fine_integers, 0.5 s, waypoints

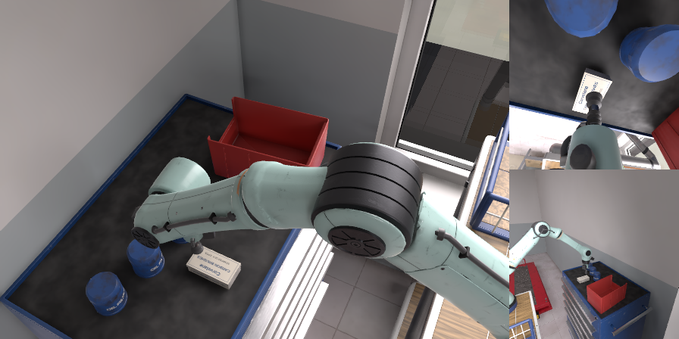R 288 -679 64, 0 0 -100, -83 -55 -1, 40. Camera 650 -317 890, -55 -33 -77, -47 88 -4
28803,-67893,6386,-27648,14806,-18,4000

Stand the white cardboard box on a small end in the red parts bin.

28594,-67896,2864,-27628,14951,-8,0
